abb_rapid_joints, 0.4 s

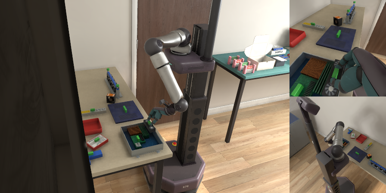R joints -41 86 36 90 91 -85 45, 347 299 933, 57 5 -82, 10 -100 0, 13, tips 15 27 124, 15 65 125, 7 45 63, -10 43 56, -22 42 51. Torso joints 938. Base. Camera 728 1423 1801, -25 -83 -50, -96 27 3
MoveAbsJ [-40.7,85.9,36.2,90.1,91.2,-85.1,44.6], vmax, fine, tool0;
g_MoveTo 13.1;
Set_thumb [14.7,26.8,123.9];
Set_index [15.2,64.6,125.3];
Set_middle [6.7,45.3,62.6];
Set_ring [-9.9,42.7,55.6];
Set_little [-21.9,42.1,50.7];
Set_torso [937.6];
Set_base [0.0,0.0,0.0];

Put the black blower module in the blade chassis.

MoveAbsJ [-41.1,87.3,35.7,89.0,90.6,-84.6,45.0], vmax, fine, tool0;
g_MoveTo 0.0;
Set_thumb [15.9,39.6,120.4];
Set_index [17.1,52.6,122.2];
Set_middle [6.7,45.4,62.7];
Set_ring [-10.0,42.9,55.3];
Set_little [-21.2,41.3,51.4];
Set_base [-0.1,0.1,0.0];
